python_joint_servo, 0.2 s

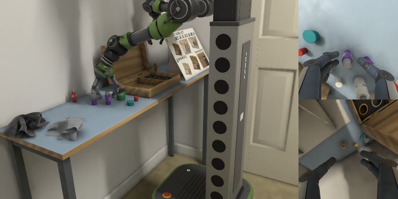R joints 3 -2 103 -35 -106 -71, 457 -297 208, 18 3 -98, 45 89 11, 59, tips 0 -39 145, 12 37 146, -12 37 146. L joints 5 -17 88 -36 -44 -120, 369 292 46, 0 0 -100, 71 71 0, 44, tips 0 31 145, 12 -30 147, -12 -30 147. Torso joints 845. Base. Camera -477 1200 443, 53 -78 -33, -84 -54 -4
right.servo_j([0.054, -0.035, 1.789, -0.613, -1.842, -1.237])
right.gripper.move(0.059)
right.move_thumb(0.000, -0.039, 0.145)
right.move_index(0.012, 0.037, 0.146)
right.move_middle(-0.012, 0.037, 0.146)
left.servo_j([0.092, -0.294, 1.534, -0.627, -0.774, -2.097])
left.gripper.move(0.044)
left.move_thumb(0.000, 0.031, 0.145)
left.move_index(0.012, -0.030, 0.147)
left.move_middle(-0.012, -0.030, 0.147)
torso.move(0.845)
base.move(0.000, 0.000, 0.000)

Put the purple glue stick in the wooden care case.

right.servo_j([0.062, 0.061, 1.545, -0.633, -1.784, -1.230])
right.gripper.move(0.060)
right.move_index(0.012, 0.038, 0.146)
right.move_middle(-0.012, 0.038, 0.146)
left.servo_j([0.092, -0.295, 1.535, -0.626, -0.773, -2.097])
